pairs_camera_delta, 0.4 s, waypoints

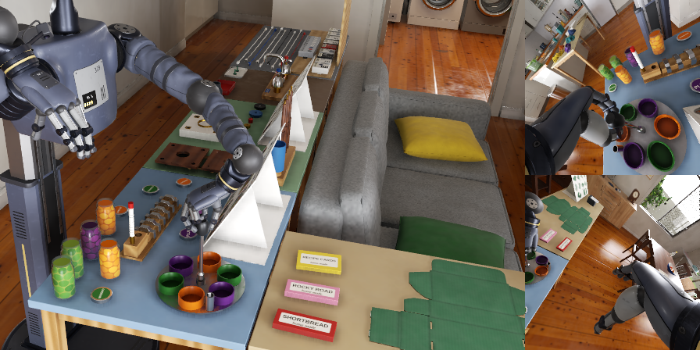R -363 -62 1109, -7 88 48, 93 23 -29, 96, tips 15 -12 123, 21 106 124, 4 106 125, -13 107 122, -28 104 102. L -153 126 1525, -7 88 47, 99 1 13, 25, tips 15 -24 124, 24 -64 125, 6 -64 126, -10 -42 56, -22 -42 51. Base. Camera 1034, 7 -88 -48

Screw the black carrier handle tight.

R: position x=+0 y=+0 z=+0 | L: position x=+2 y=+1 z=+0 rotation rx=+2.3 ry=-28.9 rz=-16.2 grip=+8 thumb thumb_x=+0 thumb_y=+4 thumb_z=+0 index index_x=-1 index_y=-4 index_z=+0 middle middle_x=+0 middle_y=-5 middle_z=+0 ring ring_x=+0 ring_y=+0 ring_z=+0 little little_x=+1 little_y=+1 little_z=+1 | base forward=+0 left=+0 turn_left=+0.0
